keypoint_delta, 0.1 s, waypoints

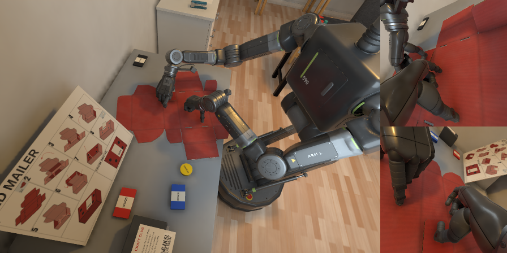R -36 731 621, -3 99 -12, -27 -13 -95, 25, tips 16 19 106, 16 75 107, 6 43 74, -10 41 66, -21 39 60. L 97 730 575, -1 100 1, 64 1 -77, 72, tips 15 14 122, 15 -103 124, 6 -43 75, -10 -40 66, -22 -39 60. Base. Camera 1503, 9 83 55, 99 -10 0

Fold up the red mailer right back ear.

R495462521500501504498500496t500500500i500500500m500500500r500499500l500500500 L501511499493500510512502485t504490503i500512502m500500500r500500500l500500500 B500500500
